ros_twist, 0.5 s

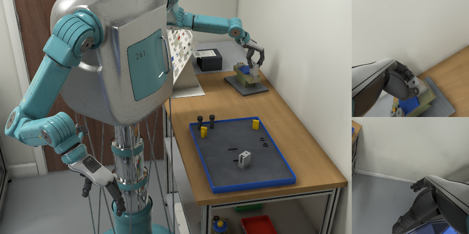R 287 -482 1093, 0 0 -100, 100 0 0, 96, tips 15 -12 123, 21 106 124, 4 106 125. L 228 703 988, 1 1 -100, -60 -80 -1, 19, tips 16 -30 124, 24 -63 125, 7 -64 125. Base. Camera 910 -1150 1888, -44 73 -52, 86 51 -1

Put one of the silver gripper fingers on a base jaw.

right_twist: {linear: {x: 0.000, y: 0.000, z: 0.000}, angular: {x: 0.00, y: 0.00, z: 0.00}}
right_gripper: {position: 0.096}
right_thumb: {thumb_x: 0.000, thumb_y: 0.000, thumb_z: 0.000}
right_index: {index_x: 0.000, index_y: 0.000, index_z: 0.000}
right_middle: {middle_x: 0.000, middle_y: 0.000, middle_z: 0.000}
left_twist: {linear: {x: 0.000, y: 0.000, z: 0.000}, angular: {x: 0.00, y: 0.00, z: 0.00}}
left_gripper: {position: 0.021}
left_thumb: {thumb_x: -0.003, thumb_y: 0.034, thumb_z: 0.009}
left_index: {index_x: 0.003, index_y: -0.021, index_z: 0.006}
left_middle: {middle_x: 0.001, middle_y: -0.017, middle_z: 0.006}
cmd_vel: {linear: {x: 0.000, y: 0.000}, angular: {z: 0.000}}
